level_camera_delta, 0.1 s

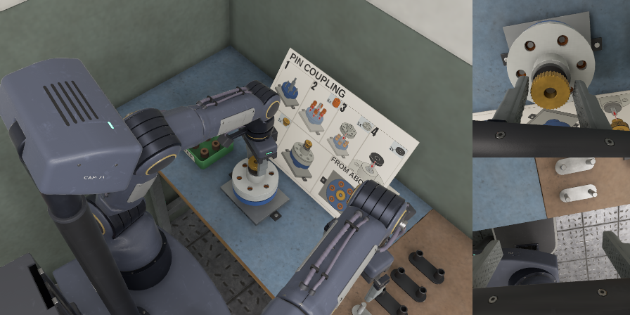R 208 857 373, 0 100 0, 57 0 -82, 110. L 49 982 711, 0 100 0, -43 0 90, 48. Base. Camera 1133, 0 80 59, 100 0 0

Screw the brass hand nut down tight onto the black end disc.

R500500500500500500500 L500500500500500500477 B500500500
